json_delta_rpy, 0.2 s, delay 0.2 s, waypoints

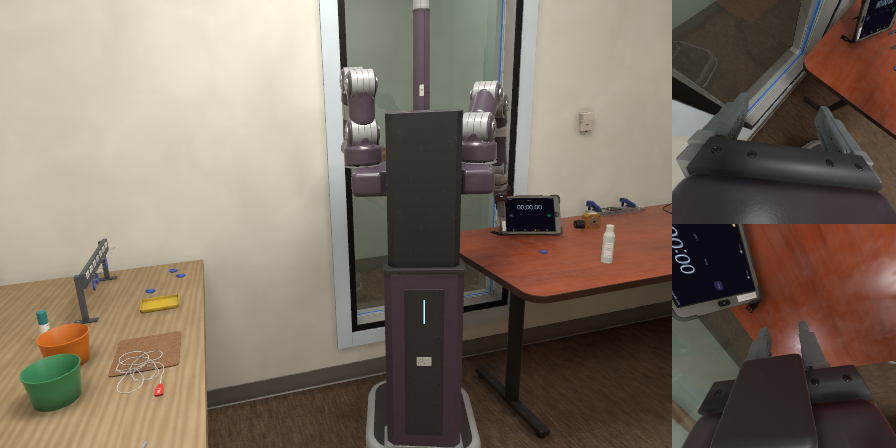R 507 -373 160, 38 -16 -91, -92 4 -39, 41. L 442 155 319, 59 -41 -70, -61 -79 -4, 94. Base. Camera -1585 94 710, 95 12 -27, 11 -99 -5

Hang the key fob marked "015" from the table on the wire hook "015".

{"right": {"position": {"x": -38.7, "y": -104.6, "z": -62.7}, "rotation": {"roll": 12.9, "pitch": 12.2, "yaw": -51.5}}, "left": {"position": {"x": -0.1, "y": -0.7, "z": 0.0}}, "base": {"forward": -0.1, "left": 0.0, "turn_left": 0.0}}
